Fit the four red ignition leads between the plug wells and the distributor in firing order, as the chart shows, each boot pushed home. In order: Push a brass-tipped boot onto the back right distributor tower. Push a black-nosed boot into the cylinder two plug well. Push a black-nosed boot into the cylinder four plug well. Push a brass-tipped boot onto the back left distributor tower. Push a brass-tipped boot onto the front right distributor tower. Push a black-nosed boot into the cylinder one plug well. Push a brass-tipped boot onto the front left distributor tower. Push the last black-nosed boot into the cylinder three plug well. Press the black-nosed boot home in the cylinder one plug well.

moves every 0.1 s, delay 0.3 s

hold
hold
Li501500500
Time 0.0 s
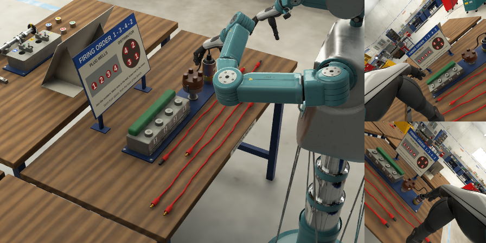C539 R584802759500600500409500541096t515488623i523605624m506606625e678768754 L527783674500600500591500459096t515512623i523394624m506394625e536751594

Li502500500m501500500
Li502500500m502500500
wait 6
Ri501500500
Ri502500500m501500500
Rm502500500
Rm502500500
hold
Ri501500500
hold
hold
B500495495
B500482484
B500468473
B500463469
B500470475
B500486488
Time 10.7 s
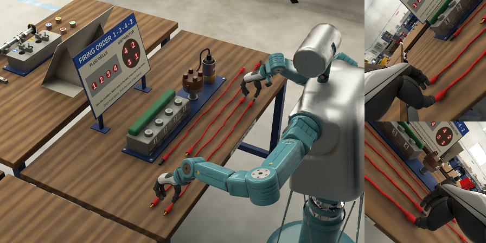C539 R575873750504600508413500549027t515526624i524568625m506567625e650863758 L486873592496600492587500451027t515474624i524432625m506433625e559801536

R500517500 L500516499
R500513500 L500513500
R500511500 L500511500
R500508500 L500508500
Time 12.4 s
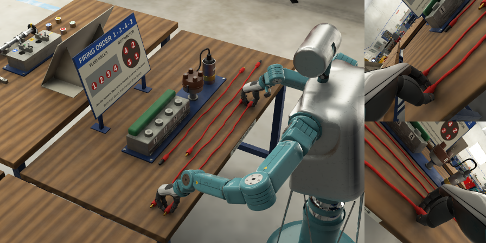C539 R574885750503600508413499550015t515531625i524562626m506561626e658867755 L485885592496600493587500452015t516469625i524438626m506439626e556807538

Rt503530488i497485494m499486493 Lt503471488i497513495m499514494
Rt503528489 Li498514494m499514493
Rt503527489m499486493
Lm499515493
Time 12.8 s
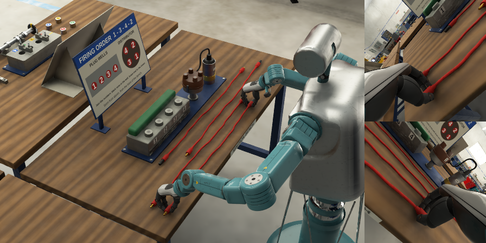C539 R574885750503600507413499550012t515533624i524561626m506560626e658867755 L485885592496600493587500452012t515467625i524440626m506440626e556807538

Li497514495
hold
hold
R501499499 L500498499
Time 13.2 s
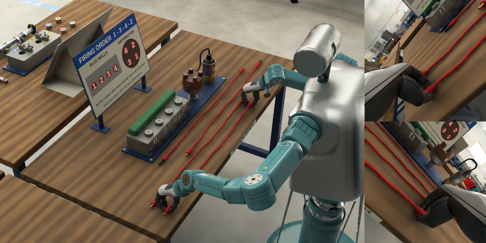C539 R574885750504600507413499549012t515534624i524560626m507560626e658867755 L485885592496600493587500452011t515466624i525440625m507440626e556807538

R501492500 L500492500
R502483509498503503500 L502482510504497500500
R505476523495507508500 L506475524509493499500
R507474533492510511500 L508473535513490499500
R508474538491512512500 L509475541516489499500
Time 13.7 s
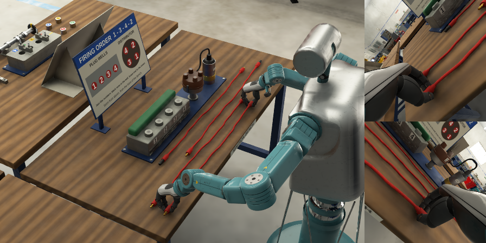C539 R575884750504600507413500549011t515534624i524560626m507560626e657866755 L486884592496600492587500452011t515466624i524440626m507440626e556807538

R508476540490512513500 L509476543517488499500
R508476540490512514500 L510476544517488498500
R508477541491512514500 L510476544517488498500
R507477540491512514500 L510477544517488499500
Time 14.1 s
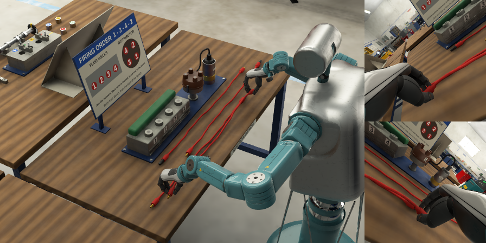C539 R577873762490599497421494561011t515534624i524560626m507560626e664863758 L489873606497599510593506464011t515466624i524440626m507440626e556806538

R507478539490513514500 L509478545518487499500
R506480538490514515500 L509480545518487498500
R503483537490514516500 L508483545519486498500
R501487535489515516500 L507486545520485498500
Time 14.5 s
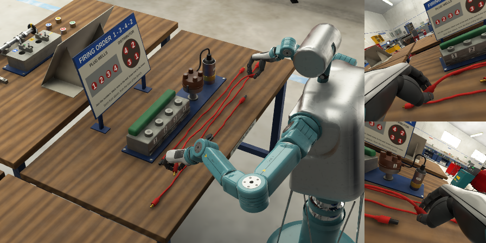C539 R579863779468594486435489575011t515534624i524560626m507560626e670862758 L493863626495594534598511484011t515466624i524440626m507440626e552813541

R498490532488515516500 L505490545521485499500
R496493529489515517500 L504493543521485499500
R495494527489516517500 L503495542521485498500e490540543
R494495526489516517500 L503496542521485498500e493539547
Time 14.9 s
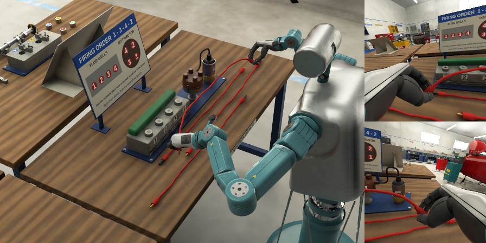C539 R580855793447583481452489587011t515534624i524560626m507560626e669864756 L495855644489583554599510505011t515466624i524440626m507440626e544828551

R494496526489515517500 L504495542521485499500e497538552
R494496526488515517500 L504496543521485499500e502536555
R495494524491514516500 L506495545519487499500e505531557
R497493521495513515500 L509495547517491498500e507524557
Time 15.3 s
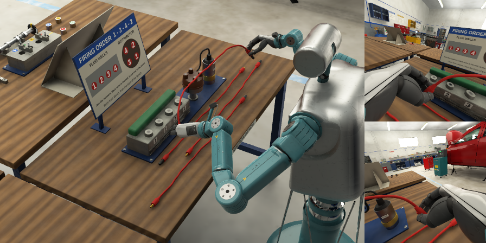C539 R577851807422561483478498597011t515534624i524560626m507560626e661869752 L496851666474561575595501532011t515466624i524440626m507440626e539846569

R499492515501510512500t503527489i498486495m499485493 L514495548513496498500e507516551
R501491509507506508500 L518495548509502498500e506508544
R503491504510503505500 L522494547505507499500e504502537
R504491502511502503500 L523495546503509499500e504499534
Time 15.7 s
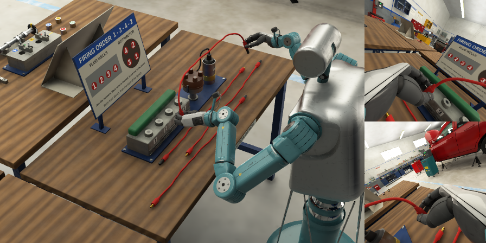C539 R574848817409541492495508600011t515533624i524560626m507560626e653872748 L498848683461541582588489547011t515466624i524440626m507440626e541859593

R504491501512501503500 L523495546503510499500e504498532
R504492501512501503500 L523495546503510498500e504497532
R504492501511501503500 L523495546503510498500e505495532
R504491501511501503500 L523494546503510499500e507494531
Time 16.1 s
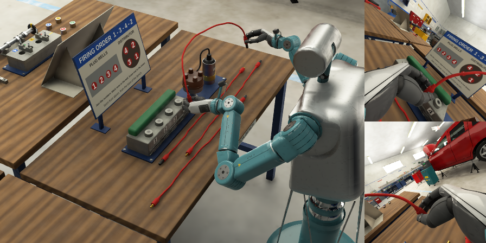C539 R575844821405530504503496600011t515533624i524560626m508560626e652874745 L507845707467532589590481540011t515466624i524440626m507440626e543861611

R505491501512501503500 L523494546503510499500e507492530
R504492502512502503500 L523495546503510498500e508491530
R504493502511502503500 L520496547503510499500e508490529
R504492501511501503500i497487495m497484492 L515496548504510501500e502482528
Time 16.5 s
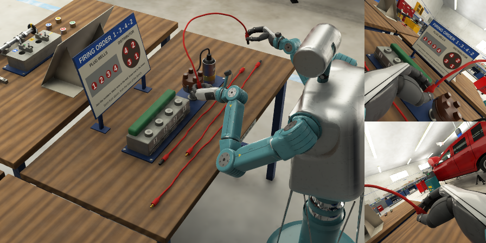C539 R576840822404525510505479598011t515533624i524560626m508560626e655875743 L518843727482528594594478525011t515466624i524440626m507440626e545859625

R504492501511501502500 L504497546504509503500e494474522
R503493502510501502500 L491499540505507506500e491470518
R503493501509500502500 L479501533506504508500e492472515
R503494501509500502500 L470502526506501509500e494475514
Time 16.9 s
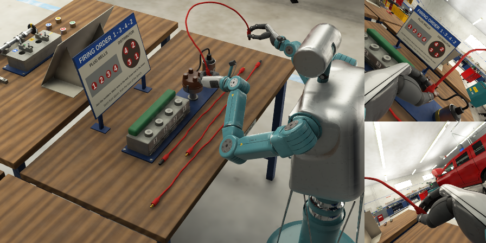C539 R578836823403519516508463592011t515533624i524560626m507560626e658875742 L527841748496524597597476510011t515466624i524440626m507440626e548853638

R503494501509501502500 L466502521506500510500t504473489m499516492e498477514
R503494501508501502500 L465502518506500510500e504481517
R503495501507501502500 L471501514505500508500e510488517
R501497501505500501500 L479502509503500505500e513495515
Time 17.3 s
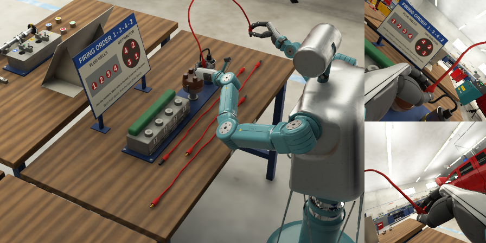C539 R580833824403513519510450586011t515533624i524560626m504559625e663874744 L520841764500516599599487502011t515466624i524440626m507440626e545841646

L488502504502500503500e509499509
R500499500501500500500 L495502501
L498501500500499500500
R500500500 L500500500
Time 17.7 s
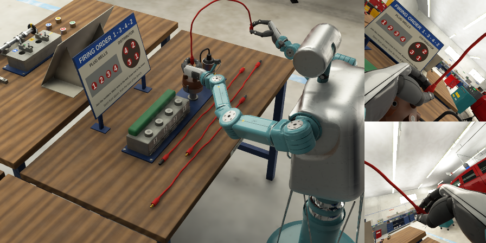C539 R581831824403509522512442580011t515533624i524560626m504559625e667872746 L508841770499509600600499501011t516466624i524440626m508440626e548835653

hold
hold
hold
hold
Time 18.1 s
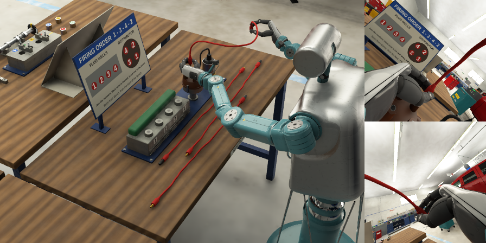C539 R581830824403509522513441580011t515533624i524560626m504559625e667872746 L507841771499509600600500501011t516466624i524440626m508440626e549835654

hold
hold
Rt502527489i498486495m501485492
hold
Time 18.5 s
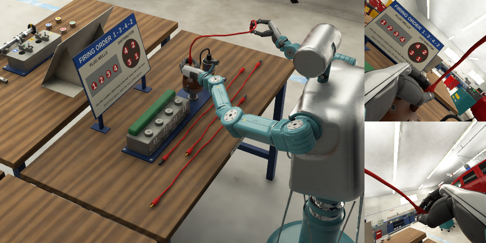C539 R581830824403509522512441580011t515533624i524560626m504559625e667872746 L507841771499509600600499501011t516466624i524440626m508440626e549835654

hold
hold
hold
hold
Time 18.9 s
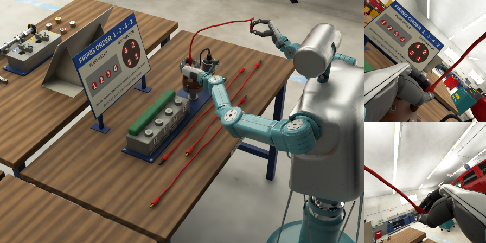C539 R581830824403509522512441580011t515533624i524560626m506559625e667872746 L507841771499509600600499501011t516466624i524440626m508440626e549835654

hold
hold
hold
hold
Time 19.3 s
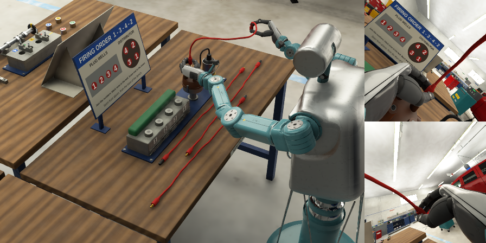C539 R581830824403509522512441580011t515533624i524560626m507560626e667872746 L507841771499509600600499501011t516466624i524440626m508440626e549835654

hold
hold
hold
hold
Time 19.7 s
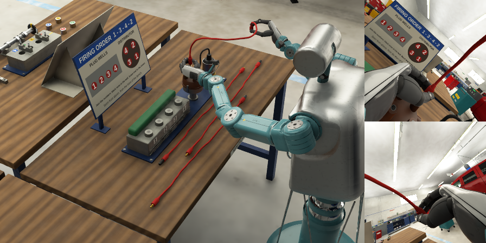C539 R581830824403509522512441580011t515533624i524560626m507560626e667872746 L507841771499509600600499501011t516466624i524440626m508440626e549835654

hold
hold
hold
hold
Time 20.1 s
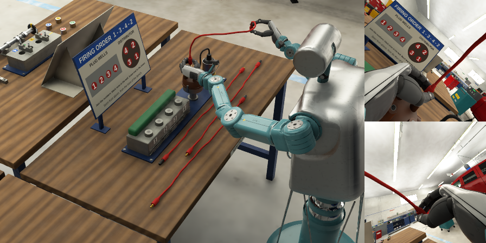C539 R581830824403509522512441580011t515533624i524560626m507560626e667872746 L507841771499509600600499501011t516466624i524440626m508440626e549835654

L501502499498500502500t502473489i498513495
L502504499497500503500
L502506500
L501506500
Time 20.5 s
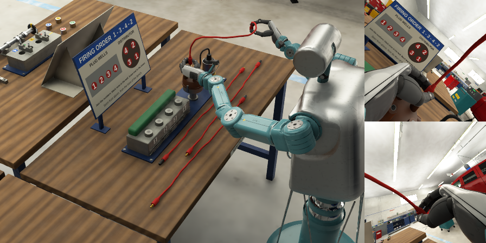C539 R581830824403509522512441580011t515533624i524560626m507560626e667872746 L507841771499509600600499501011t516466624i524440626m508440626e549835654

L500507500
L500508500m497517491
L500505500
hold
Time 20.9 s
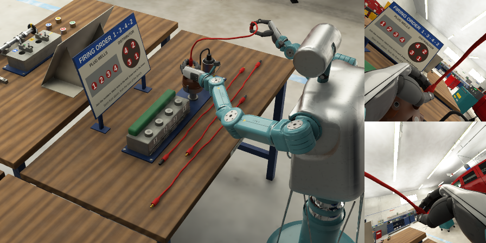C539 R581830824403509522512441580011t515533624i524560626m507560626e667872746 L507844770498511599600502501011t516466624i524440625m508440626e550836654

hold
L500506501
L499511501500500499500t503470487i497514495m497518491
L500514500t502469486i497515494m497518490
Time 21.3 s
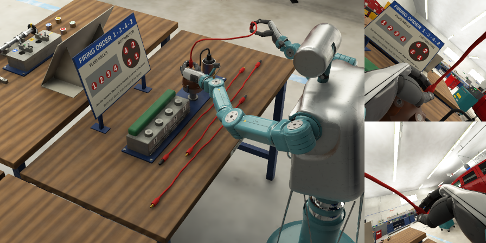C539 R581830824403509522512441580011t515533624i524560626m507560626e667872746 L507845770499511599600502501011t516466624i524440626m508440625e550837654

L500514500500500500500
Rt504527489i498487495m498484491 L500517501i497516494m501517491
L500520500i496518493m502516492
L500520500
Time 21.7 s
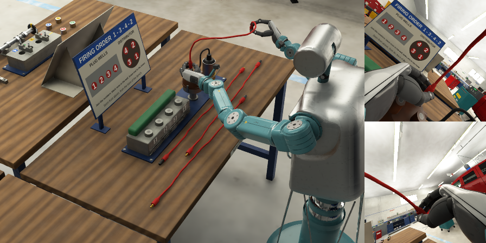C539 R581830824403509522513441580011t515533624i524560626m507560626e667872746 L507847770499510599600502501011t517466624i524439626m504440625e553839655

hold
hold
hold
L500509501
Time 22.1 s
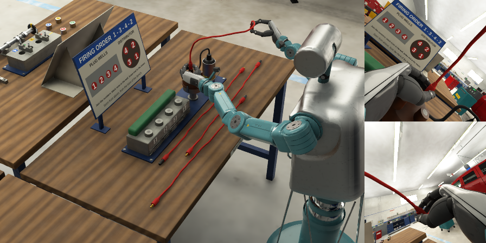C539 R581830824403509522512441580011t515533624i525559626m506559625e667872746 L507849770499509600600503501011t521465624i524439626m508440625e557841657

L500506501
L500502501
L500500501
L500500501
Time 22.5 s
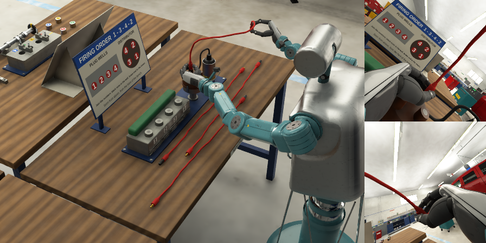C539 R581830824403509522513441580011t515533624i525559626m506559625e667872746 L507849770499509600600503501011t521465624i524439626m507440625e557842657

Lt501469485
hold
hold
hold
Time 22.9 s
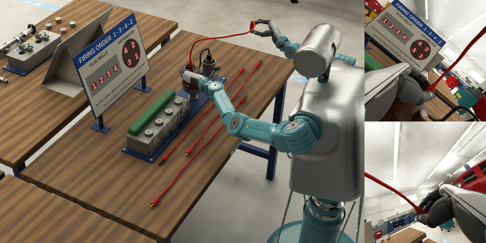C539 R581830824403509522512441580011t515533624i525559626m506559625e667872746 L507849770498510599600502501011t519466624i523439626m507440625e556842656

L500502501t500481493i499511497m499510496
Lt500497499i500502499m500502499e497497500
R500501500 Lt500501500i500499500m500499500
L500502501t500501500i499498500m500499500
Lt499501500i499498500m500498500
L500501500t499502500i500498500m500498500
